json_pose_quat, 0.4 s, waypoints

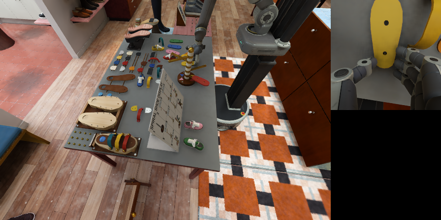R 443 -35 29, 0 0 -100, 14 -99 0, 38, tips 0 -32 176, 30 30 178, 0 29 178, -30 29 178. Base. Camera 616 1067 858, 6 -54 -84, -100 -8 -1
{"arm": {"position": [0.443, -0.035, 0.029], "rotation": [0.001, 0.998, 0.070, -0.002], "gripper": 0.038, "thumb": [0.000, -0.032, 0.176], "index": [0.030, 0.030, 0.178], "middle": [0.000, 0.029, 0.178], "ring": [-0.030, 0.029, 0.178]}, "base": [0.000, 0.000, 0.000]}

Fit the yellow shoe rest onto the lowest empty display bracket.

{"arm": {"rotation": [0.001, 0.998, 0.070, -0.001], "gripper": 0.029, "thumb": [0.000, -0.027, 0.176], "index": [0.030, 0.025, 0.178], "middle": [0.000, 0.024, 0.178], "ring": [-0.030, 0.023, 0.178]}}
